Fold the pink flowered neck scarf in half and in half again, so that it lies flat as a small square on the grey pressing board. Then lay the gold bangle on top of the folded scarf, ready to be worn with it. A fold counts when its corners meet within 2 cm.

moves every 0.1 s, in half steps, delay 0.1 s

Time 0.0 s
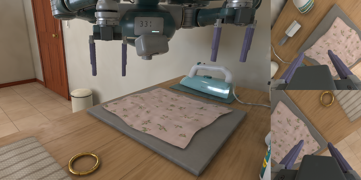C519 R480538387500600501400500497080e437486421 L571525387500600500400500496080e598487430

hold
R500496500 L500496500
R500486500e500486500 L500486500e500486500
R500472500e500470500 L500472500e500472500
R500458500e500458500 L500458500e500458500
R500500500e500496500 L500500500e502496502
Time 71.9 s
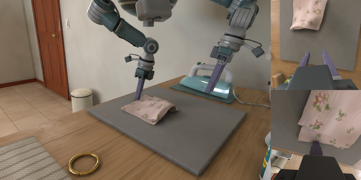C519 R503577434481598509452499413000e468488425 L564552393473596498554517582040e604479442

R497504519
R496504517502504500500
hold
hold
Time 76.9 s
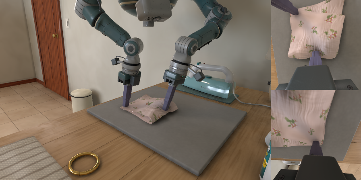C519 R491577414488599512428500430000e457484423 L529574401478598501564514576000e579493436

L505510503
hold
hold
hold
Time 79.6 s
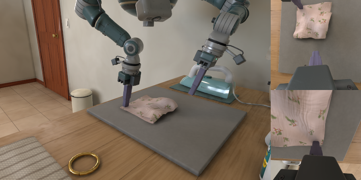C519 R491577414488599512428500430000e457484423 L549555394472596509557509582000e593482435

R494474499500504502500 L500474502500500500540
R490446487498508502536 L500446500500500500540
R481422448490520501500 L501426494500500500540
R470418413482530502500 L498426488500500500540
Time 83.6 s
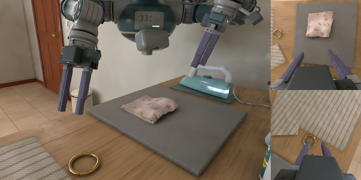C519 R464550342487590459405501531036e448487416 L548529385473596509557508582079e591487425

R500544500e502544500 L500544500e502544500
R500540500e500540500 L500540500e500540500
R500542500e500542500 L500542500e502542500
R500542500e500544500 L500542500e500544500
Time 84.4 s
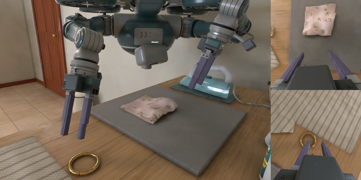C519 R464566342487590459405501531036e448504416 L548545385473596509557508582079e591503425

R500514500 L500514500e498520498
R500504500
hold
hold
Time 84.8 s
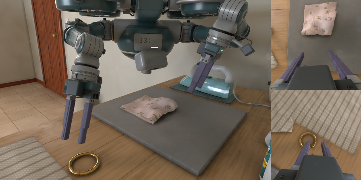C519 R463568342487590459405501531036e448508416 L548548385473596509557508582079e591507425

hold
hold
R499518494
R498534488500500502500
R498550488
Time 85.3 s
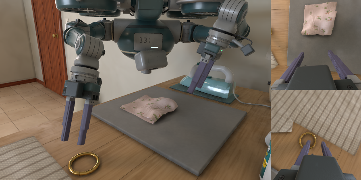C519 R463570341487590459405501531036e448508416 L548548385473596509557508582079e591507425

R499552490
R497544494
R498530498
R500514498
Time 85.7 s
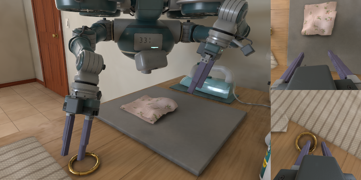C519 R463580340487590459405500531036e454514416 L548548385473596509557508582079e591507425

R500506500
hold
R500500500500500500492
hold
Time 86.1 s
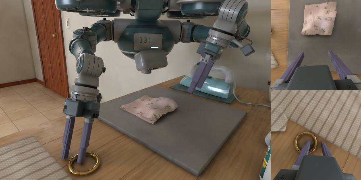C519 R463580340486590459405500531036e454515416 L548548385473596509557508582079e591507425

hold
hold
hold
R500500500500500500492
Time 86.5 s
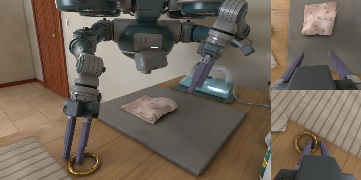C519 R463580340486590459405500531028e455515416 L548548385473596509557508582079e591507425

hold
R500500500500500500492
hold
R500502500500500500495
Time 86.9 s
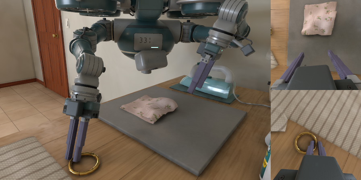C519 R463580340486590459405500531012e455515416 L548548385473596509557508582079e591507425

hold
R500502500500500500497
hold
R500502500500500500497
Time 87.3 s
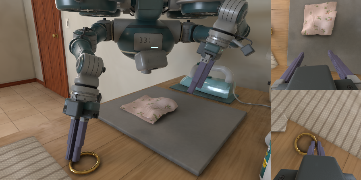C519 R463580339486590459405500531008e455515416 L548548385473596509557508582079e591507425

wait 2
R500490500
R503476504
R510450513500498500500
R520434530500494502500
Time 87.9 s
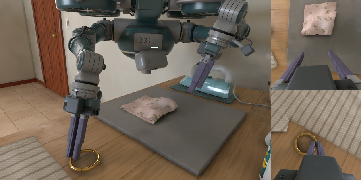C519 R463577340486590459405500531008e454514416 L548548385473596509557508582079e591507425

R538428557503482504500
R554436581507470505500
R564446598509460505500
R571452605511456505500
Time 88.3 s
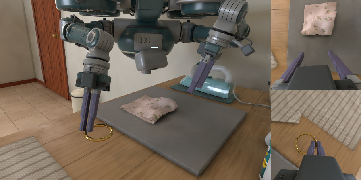C519 R473563354491591460401496514008e441503419 L548548385473596509557508582079e591507425

R571468607511452505500
R571482605509448505500
R566498598508446503500
R561508589508446501500
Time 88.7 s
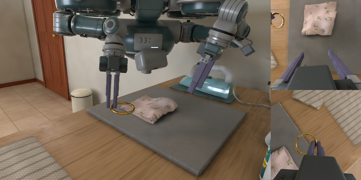C519 R487558374501593463402493480008e436500421 L548548385473596509557508582079e591507425

R556518581508446497500
R553522575505446495500
R551518574503446494500
R550514572501446492500
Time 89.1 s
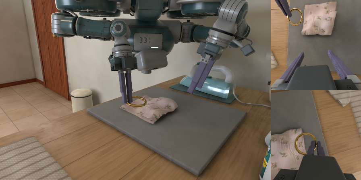C519 R497562389516594469416496446008e434502422 L548548385473596509557508582079e591507425

R550506570499448490500
R550502568497448490500
R542516557497458490500
R530536542499472492500
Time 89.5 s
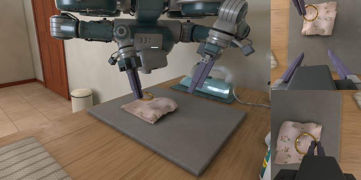C519 R507563402531591474438499421008e433504423 L548548385473596509557508582079e591507425

R515550524499486496500
R505550509
R502540502
R500526498
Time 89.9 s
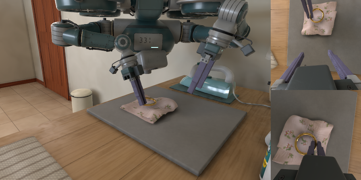C519 R509572405534591476444500417008e433509422 L548548385473596509557508582079e591507425

R500514500
hold
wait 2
R500500500500500500518
hold
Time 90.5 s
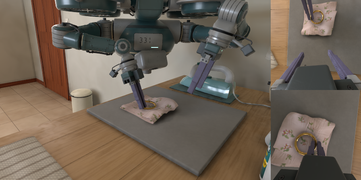C519 R509574405534591476443500418008e434511423 L548548385473596509557508582079e591507425

hold
hold
hold
hold
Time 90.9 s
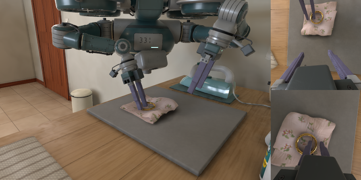C519 R509574405534591476443500418026e434511423 L548548385473596509557508582079e591507425

R498492500
R496476503
R492454503
R488436504
R477428495500500500540
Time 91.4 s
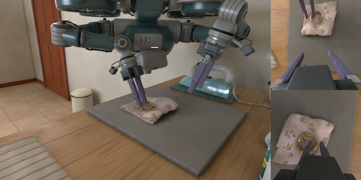C519 R508570405534591476443500418026e433509423 L548548385473596509557508582079e591507425

R459434483500500500540
R435448471500500500540
R416464465500500500540
R410478464500500500540
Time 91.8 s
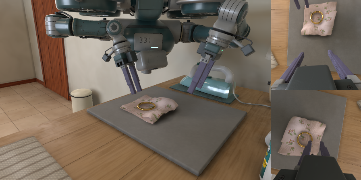C519 R499556402535591476443500417036e422502431 L548548385473596509557508582079e591507425

R421488468500500502540
R442494476
R470498488
hold
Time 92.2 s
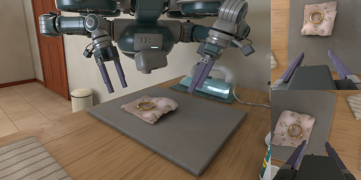C519 R486554397535591476444500417067e416502437 L548548385473596509557508582079e591507425

hold
hold
hold
hold
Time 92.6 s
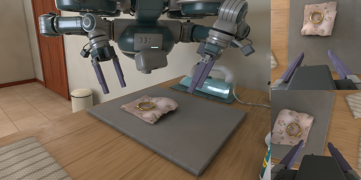C519 R484554396534591476444500417080e415502438 L548548385473596509557508582079e591507425

hold
hold
hold
hold
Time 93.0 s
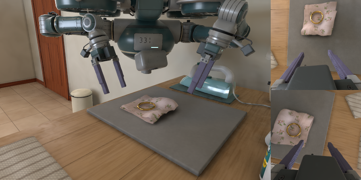C519 R484554396534591476443500417080e415502438 L548548385473596509557508582079e591507425

hold
hold
hold
hold
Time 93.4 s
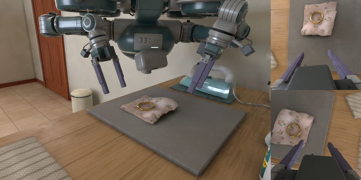C519 R484554396534591476443499417080e415502438 L548548385473596509557508582079e591507425

done
